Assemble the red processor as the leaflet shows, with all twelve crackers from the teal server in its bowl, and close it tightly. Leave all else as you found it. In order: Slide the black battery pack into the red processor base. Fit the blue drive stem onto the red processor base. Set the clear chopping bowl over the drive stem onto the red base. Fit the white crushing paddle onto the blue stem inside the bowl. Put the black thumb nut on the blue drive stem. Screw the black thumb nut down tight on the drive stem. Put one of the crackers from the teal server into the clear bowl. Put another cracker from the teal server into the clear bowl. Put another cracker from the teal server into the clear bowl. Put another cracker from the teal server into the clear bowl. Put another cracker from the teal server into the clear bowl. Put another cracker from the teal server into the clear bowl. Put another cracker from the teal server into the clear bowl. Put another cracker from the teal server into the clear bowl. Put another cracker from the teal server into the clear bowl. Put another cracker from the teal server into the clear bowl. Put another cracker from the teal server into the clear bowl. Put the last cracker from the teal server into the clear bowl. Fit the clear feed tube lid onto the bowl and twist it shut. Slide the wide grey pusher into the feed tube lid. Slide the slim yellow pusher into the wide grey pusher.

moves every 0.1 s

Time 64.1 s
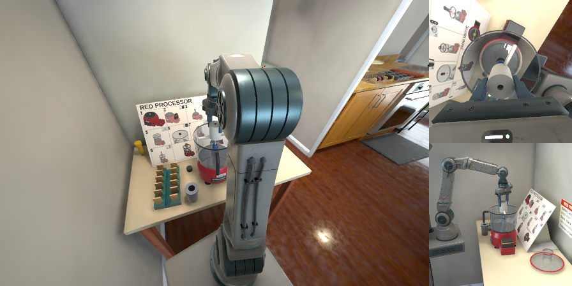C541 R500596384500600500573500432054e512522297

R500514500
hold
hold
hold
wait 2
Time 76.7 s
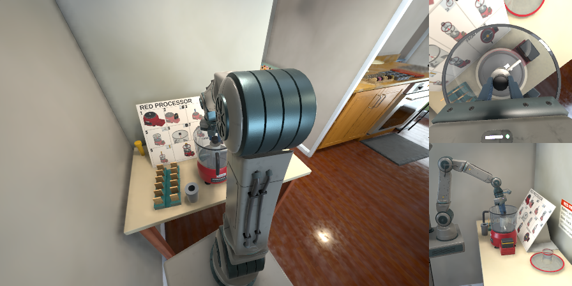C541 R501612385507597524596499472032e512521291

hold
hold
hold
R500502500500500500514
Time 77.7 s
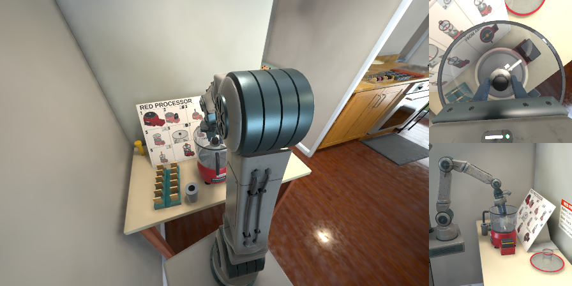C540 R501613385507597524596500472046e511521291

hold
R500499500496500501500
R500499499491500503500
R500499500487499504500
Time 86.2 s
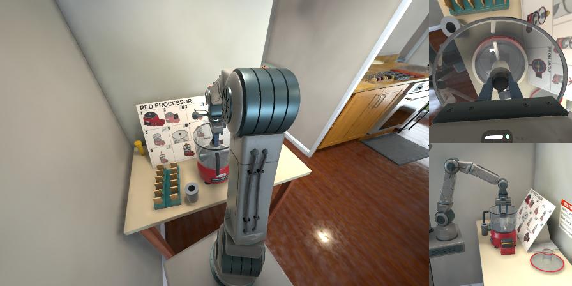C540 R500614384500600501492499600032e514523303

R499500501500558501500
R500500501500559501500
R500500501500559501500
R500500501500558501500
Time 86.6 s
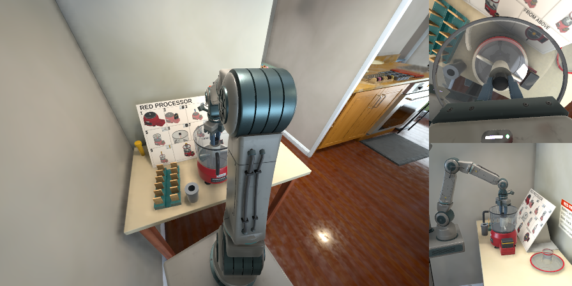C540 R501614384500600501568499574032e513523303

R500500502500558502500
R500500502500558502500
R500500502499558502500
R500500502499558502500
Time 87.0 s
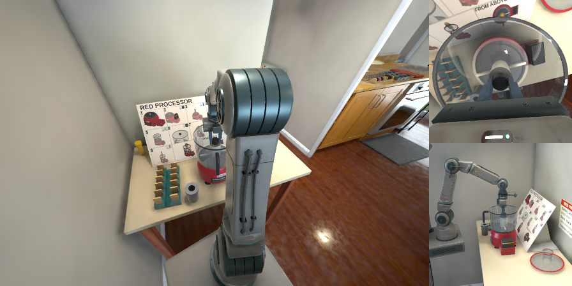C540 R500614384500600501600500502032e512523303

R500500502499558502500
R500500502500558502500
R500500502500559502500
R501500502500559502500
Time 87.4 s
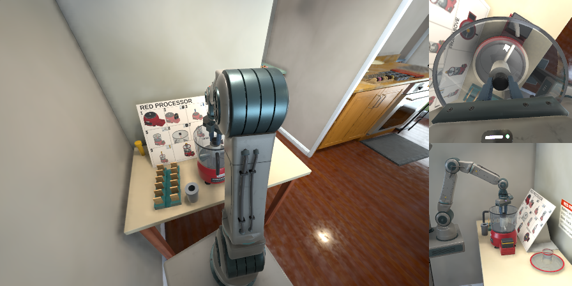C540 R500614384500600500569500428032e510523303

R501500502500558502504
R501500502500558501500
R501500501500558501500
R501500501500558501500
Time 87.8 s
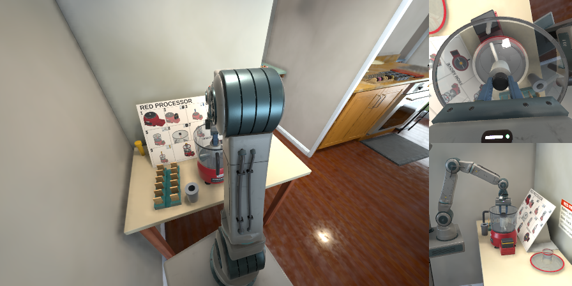C540 R500614384499600500495500400032e509523303

R501500501500558501500
R501500501500557500500
R501500501500547500500
R501500500500534501500
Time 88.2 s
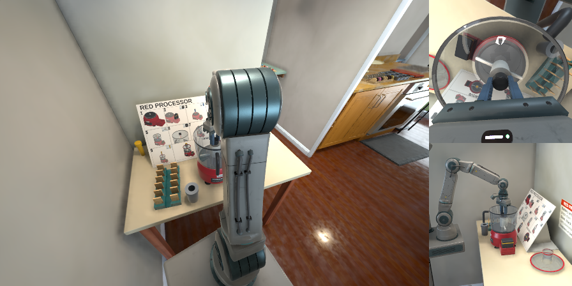C540 R500614384499600501427500431032e508523302

R501500500500518501500
R501500500500507500500
hold
hold
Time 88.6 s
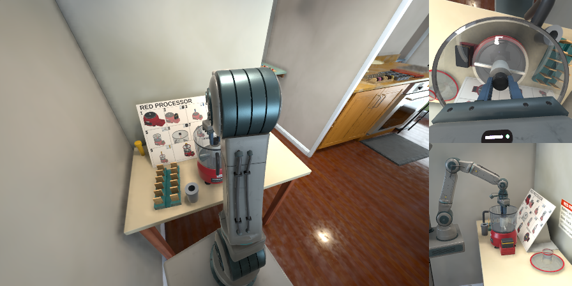C540 R500614384499600501417500444032e508523302

R501500500499497500510
R501500500500493500500
R501500500500480500500
R500500500500465500500
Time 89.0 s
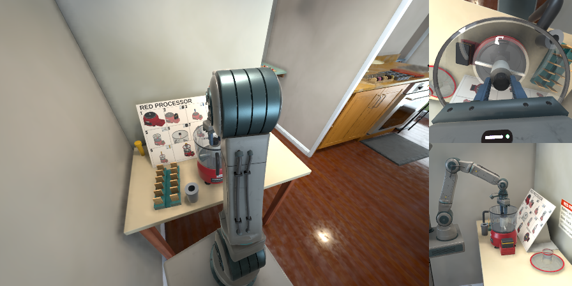C540 R500614384499600501424500435042e508523302

R500500500500453499500
R500500500501447499500
R500500499501444499500
R500500500501443499500
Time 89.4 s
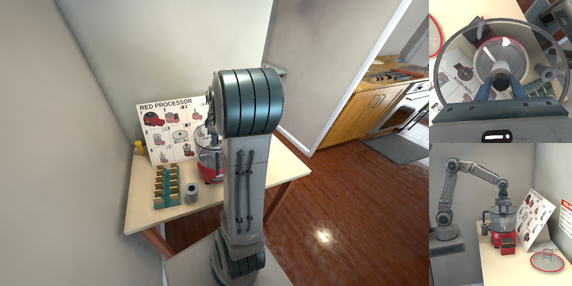C540 R501614384500600501485501401042e509523302

R500500500500443499500
R500500500500444499500
R500500500501443499500
R500500500501443499500
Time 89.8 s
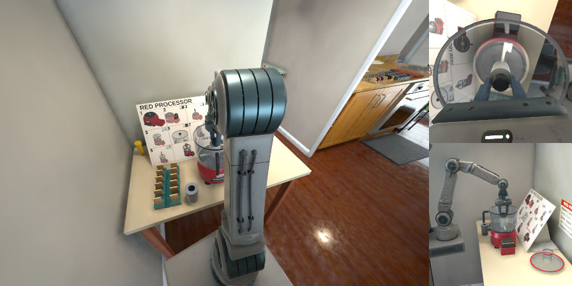C540 R500614384500600501561501421042e510523302

R500500500500443499500
R500500500500444499500e506501501
R500500501501443499500
R501499500501443499500
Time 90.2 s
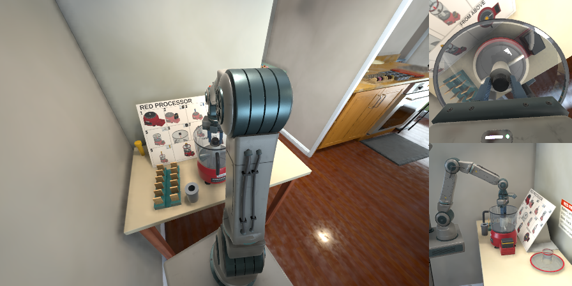C540 R501614384500600501599500488042e512523302

R500499500501443499500
R500500500500444499500
R500500500500443499500
R500500500501443499500
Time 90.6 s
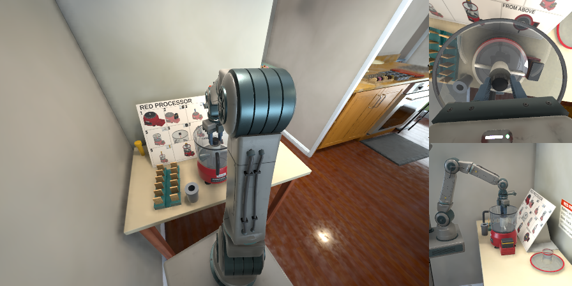C540 R501614384500600501578499563042e513523302

R499500500501443499500
R500500500501443499500
R500500500500443499500
R501500500500444499500
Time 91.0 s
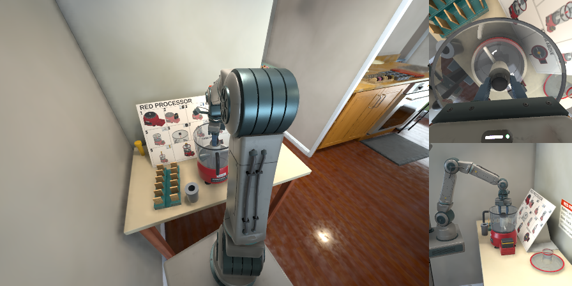C540 R500614384499600502508498600042e514523302

R500500500501444499500
R500500500501443499500
R500500499501443499500
R500500500500444499500
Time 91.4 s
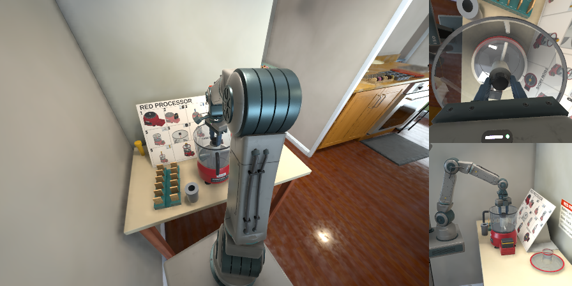C540 R500614384499600501435498576042e515523302

R500500500500452499500
R500500500500461500500
R500500500501477500500
R500500500501490500483
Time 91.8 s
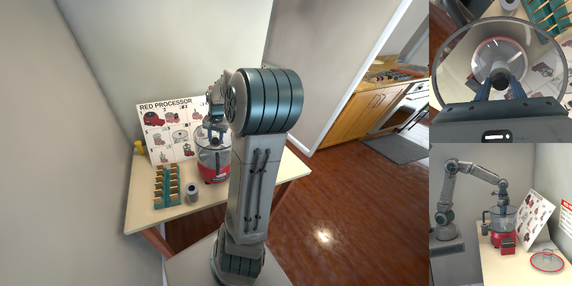C540 R500614384499600501405498530042e515523303

hold
R500500500500499500500
hold
hold
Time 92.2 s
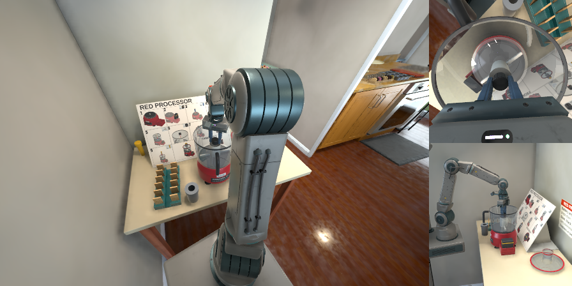C540 R500614384499600501404499527032e515523303

R500500500499517500504
R500500500499534501500
R500500500499548501500
R500500500499554501500
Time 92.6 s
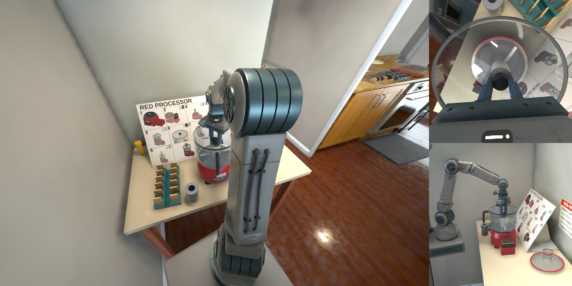C540 R500614384499600501422499563032e515523303

R500500500499557501500
R500500500500558502500
R499500500500558502500
R499500501499558501500
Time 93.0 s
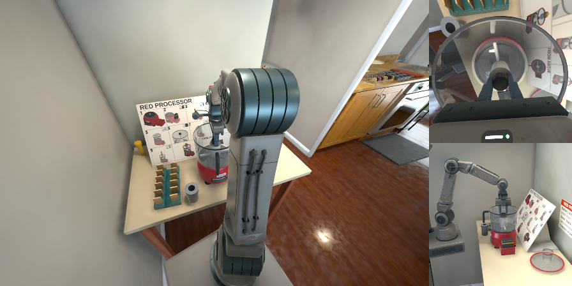C540 R500614384499600501492499600032e513523302

R499500501499558501500
R500500501499558501500
R500500501499558502500
R500500501499558502500
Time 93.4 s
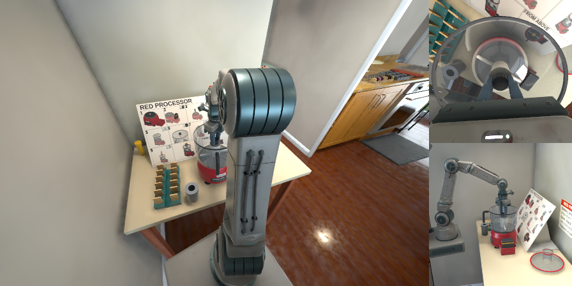C540 R501614384499600502567499574032e512523302

R500500501499559502500
R500500502498559502500
R500500502499558503500
R500500502499558503500
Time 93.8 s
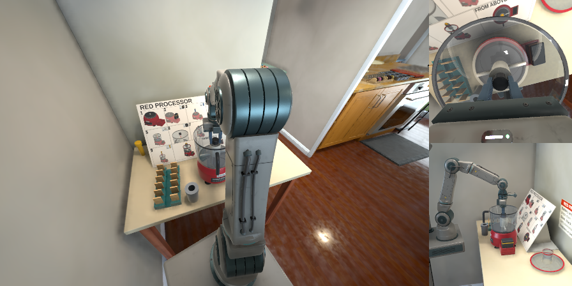C540 R501614384500600501600500502032e511523302

R500500502500558502500
R500500502499558502500
R500500502500558502500
R501500502500559502500
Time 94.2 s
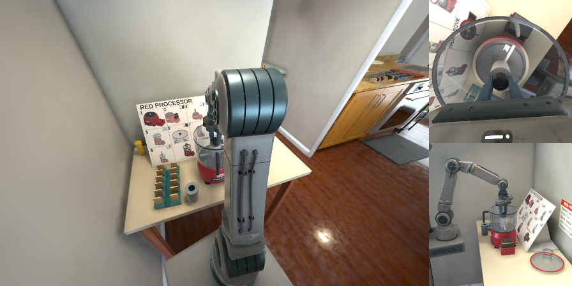C540 R500614384500600500570500428032e510523302

R501500502501559502500
R501500502500558502500
R501500502500558502500e502499499
R501500501500558501500
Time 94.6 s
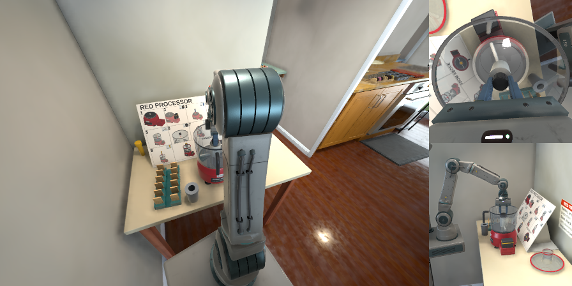C540 R500614384499600500495500400032e509523302

R501500501500558501500
R501500501500556501500
R501500501499547501500
R501500500499534501500
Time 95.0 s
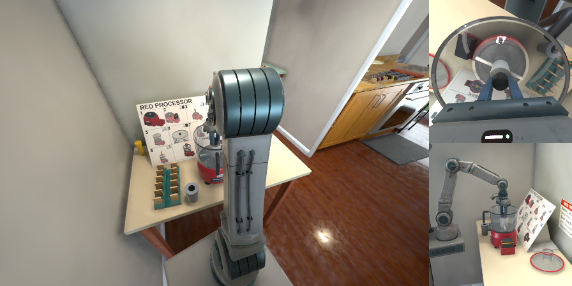C540 R500614384499600501428500431032e509523302

R501500500499519501500
hold
hold
hold
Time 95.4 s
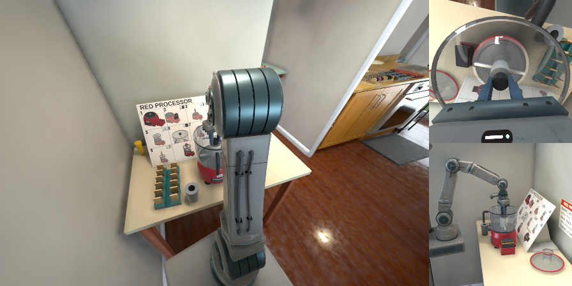C540 R500614384499600502417500444032e509523302

R501500500499497500511
R501500500499493500500
R500500500499479500500
R500500500500465500500
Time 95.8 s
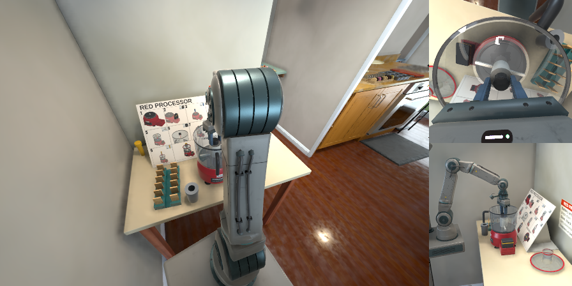C540 R500614384500600501424500434043e509523302

R500500500500453500500
R500500500500447499500
R500500500501444499500
R500500500501443499500
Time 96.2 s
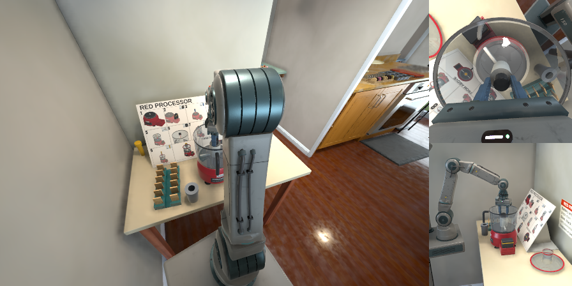C540 R500615384500600501486501401043e509523302

R500500499500443499500
R500500500500443499500
R500500500500444499500
R501500500501444499500
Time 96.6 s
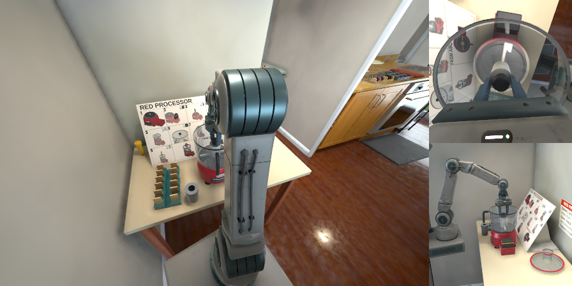C540 R500614384500600501561501421043e510523302

R500500500501443499500
R500500500500443499500
R500500500500443498500
R500500500500443499500
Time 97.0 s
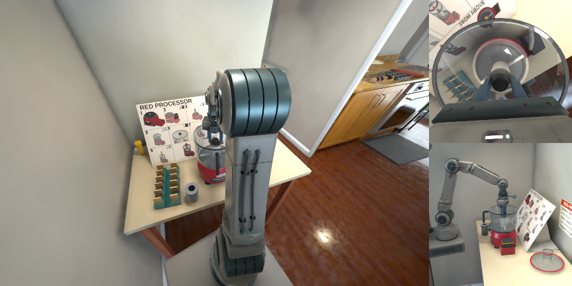C540 R501615384501600501599500488043e511523302

R500500500501443499500
R500500500501443499500
R500500500501443499500
R500499500500444498500
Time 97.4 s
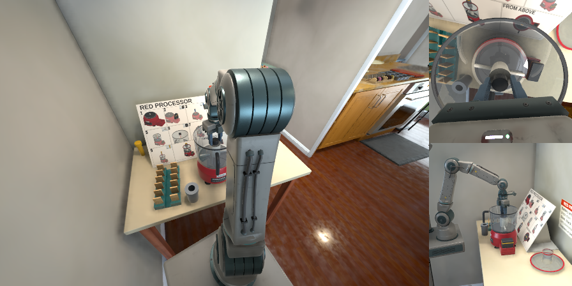C540 R500615384500600502577499563043e512523302

R500500500500444498500
R500500500500443499500
R500500500500443499500
R500500500501443499500
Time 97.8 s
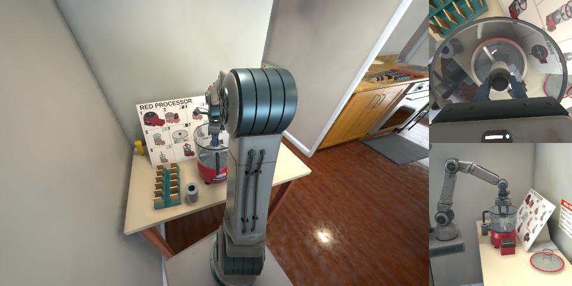C540 R500614384500600502509498600043e513523302

R500500500501443499500
R500500500501443499500
R500500500500443499500
R500500500500445499500e506501502
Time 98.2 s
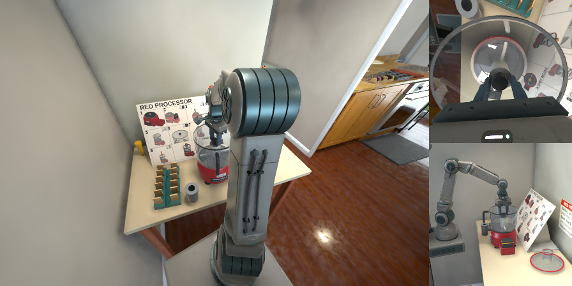C540 R500614384499600502434498575043e514523302

R500500500500452499500
R501500500501462499500
R500500500501477500500
R499500500500490500482
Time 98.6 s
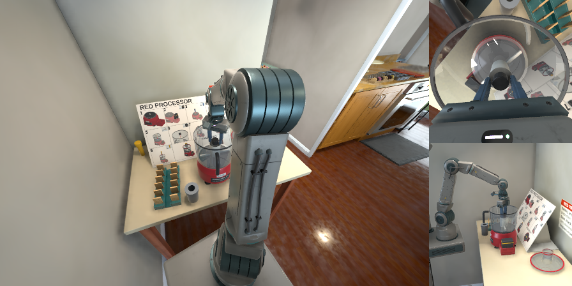C540 R500614384499600502405498530043e516523303

R500500500500497500500
R500500500
hold
R500500500500500500500
R500500500500500500504
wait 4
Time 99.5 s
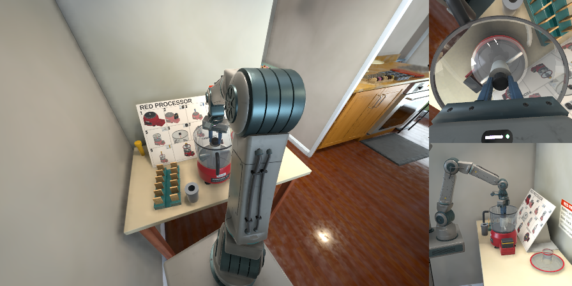C540 R500614384499600502404498528032e516523303

R500500500500516500500
R500500500499534501500
R500500500499548501500
R500500500499554502500
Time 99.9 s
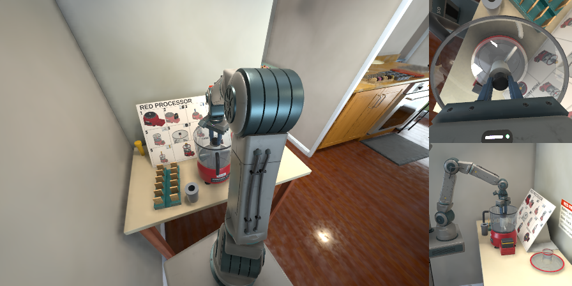C540 R500614384499600502422498563032e515523303

R500500500499557502500
R499500500499558502500
R499500501499558502500
R499500501500558502500
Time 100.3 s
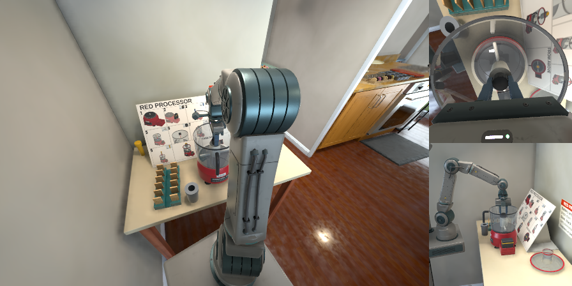C540 R500614384499600502492498600032e514523302

R499500501499558502500
R499500501499558502500
R499500501499558502500
R499500502499558502500
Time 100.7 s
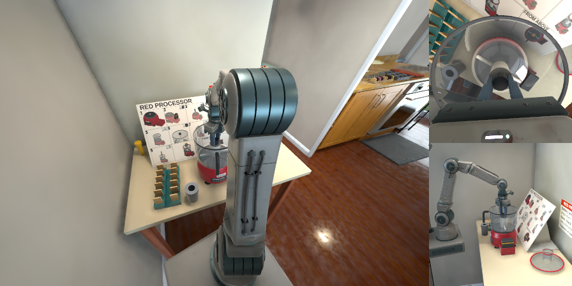C540 R500614384499600503567498574032e513523302

R499500502499559503500
R500500502499559503500
R500500502499558503500
R500500502499558503500
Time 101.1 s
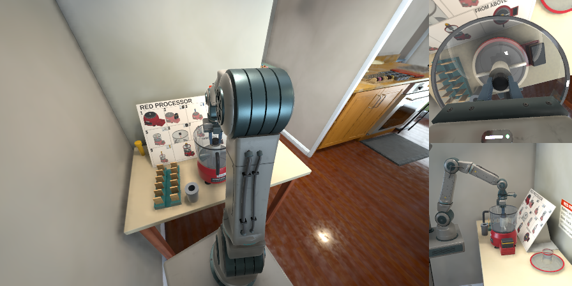C540 R501615384500600502600500502032e512523302

R500500502499558503500
R500500502500558503500
R500500502500558503500
R501500502500559503500
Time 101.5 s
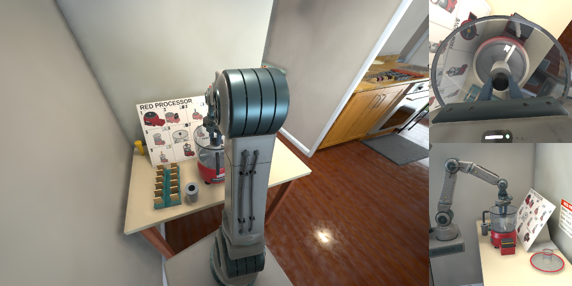C540 R500615384500600501570501428032e510523302

R501500502500559502500
R501500502501558502500
R501500502501558502500
R501500502500558502500
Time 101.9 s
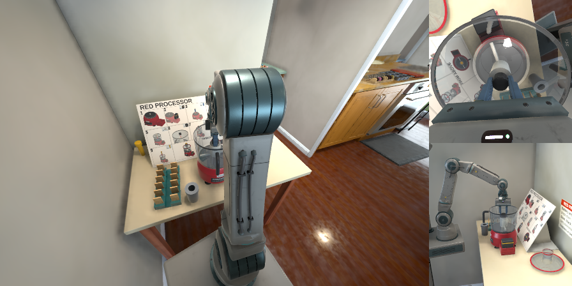C540 R500615384499600501495501400032e509523302

R501500501500558501500
R502500501499556501500
R501500501499547501500
R501500500499534501500
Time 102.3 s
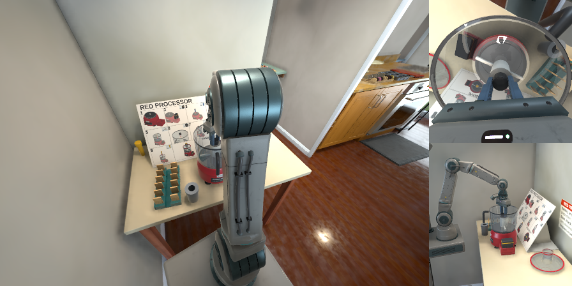C540 R500615384500600502428501431032e508523302

R501500500499519501500
hold
hold
hold
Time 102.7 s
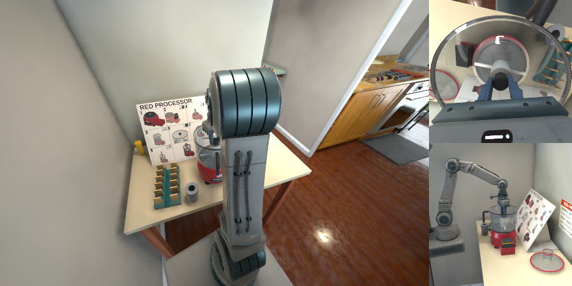C540 R500615384500600502417501444032e508523302

R501500500500498501511
R501500500500493501500
R500499500499480501500
R500499500499465500500
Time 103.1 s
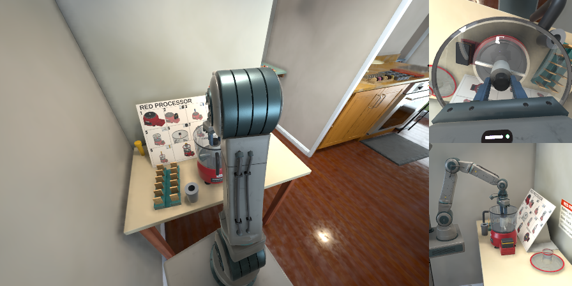C540 R500615384499600502424501435043e508523302

R500500500500453499500
R500501499500447498500
R500500499500444498500
R499500500500443499500
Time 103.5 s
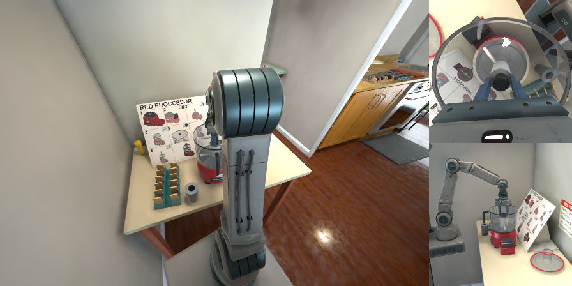C540 R501615384500600501485501401043e509523302

R500500501500443499500
R501500500500443499500e506500501
R500500500500443498500
R501500500501444498500
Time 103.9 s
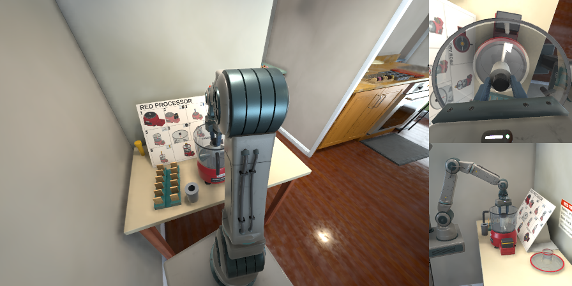C540 R501615384501600501561500421043e511523302

R500500500500444499500
R500500500500443499500
R501500500500443498500
R500500500500443498500
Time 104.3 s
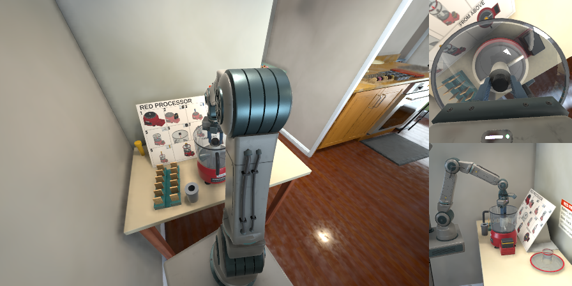C540 R501615384501600502599499488043e511523302

R500499500500443498500
R500500500500443499500
R500500500500444499500
R500500500500444499500
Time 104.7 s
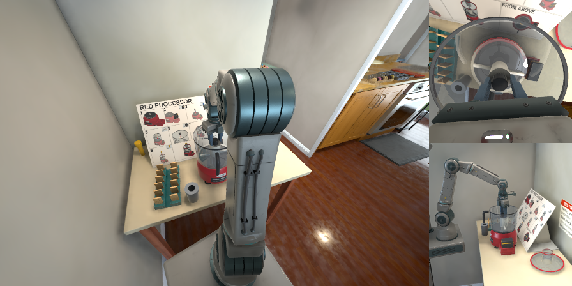C540 R501615384501600502578498563043e512523302

R500500500500443498500
R500500500501443498500
R500500500501443499500
R500499500500443499500
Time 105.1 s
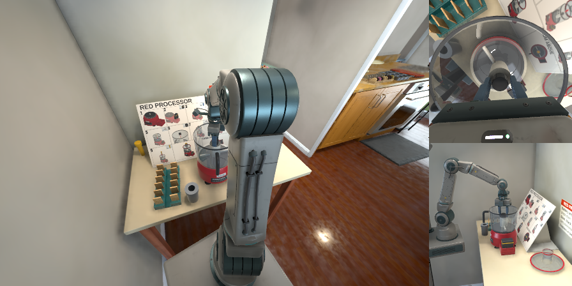C540 R501615384500600503509496600043e513523302

R500500501500443498500
R499500501500443498500
R499500500500443498500
R500500500500445499500
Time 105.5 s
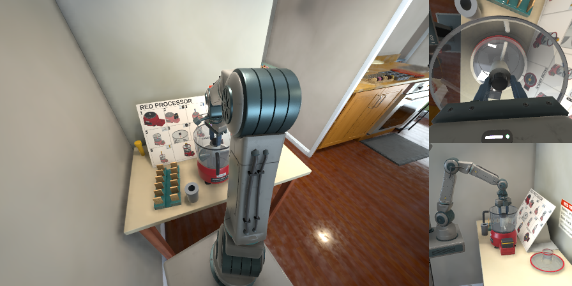C540 R500615385500600503434498575043e514523302

R501500500500452499500
R500500500500462499500
R500500499500477500500
R500500499500490500482
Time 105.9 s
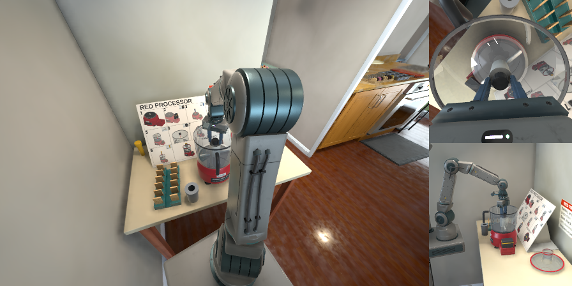C540 R500615384499600502405499531043e515523302

R500500500500497500500
hold
hold
hold
hold
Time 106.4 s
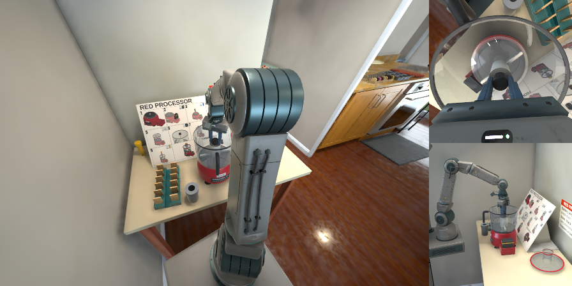C540 R500615384499600502404499528032e515523302

R500500500500516501504
R500500500500534501500
R500500500500548501500
R500500500500554502500
